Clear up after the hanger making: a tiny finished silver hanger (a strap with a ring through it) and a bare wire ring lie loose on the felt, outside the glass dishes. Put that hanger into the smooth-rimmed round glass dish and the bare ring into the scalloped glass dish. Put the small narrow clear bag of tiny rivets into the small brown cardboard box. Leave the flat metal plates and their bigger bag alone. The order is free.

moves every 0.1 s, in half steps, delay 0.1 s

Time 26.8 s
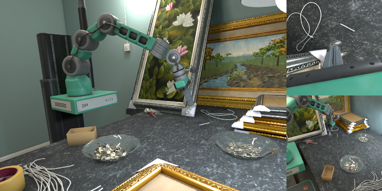C509 R557556484534594508460523411001e457445499

R401476467497492509500
R396480465495492509500
R391486465495492509500
R391490465497492509500
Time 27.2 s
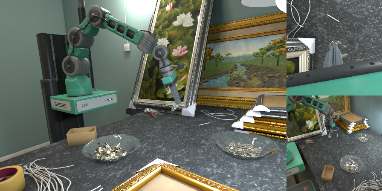C509 R535551477529595507464517409001e441433499

R392496463496492511500
R392498463496494511500
R393500466497494509500
R391500465497492509500
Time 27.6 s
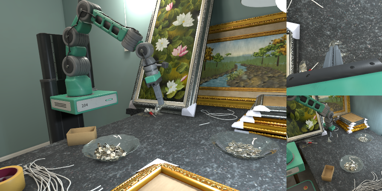C509 R512550470523597505467513406001e429427500

R391500465496492511500
R392500463496492511500
R392502463497492509500
R392502463497492509500
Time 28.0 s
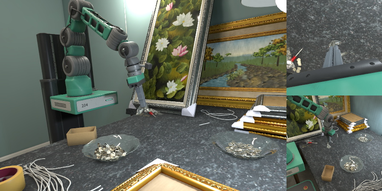C509 R493550463518598504471509405001e421424502

R391500465497492509500
R391500465496492511500
R392500463496494511500
R392500463497494509500
